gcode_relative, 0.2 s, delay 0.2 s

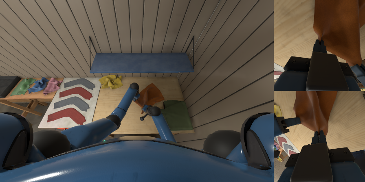R 397 -65 122, 40 27 -88, -47 -76 -45, 7. L 518 21 83, 0 0 -100, -62 -78 0, 4. Base. Head 0 58. Camera 99 0 919, 53 0 -85, 0 -100 0

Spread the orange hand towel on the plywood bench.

T1 G91 G1 X3.0 Y1.8 Z3.5 A-0.9 B0.4 C0.0 S7.3
T2 G91 G1 X0.1 Y3.6 Z6.4 A-1.1 B-0.2 C0.5 S2.1
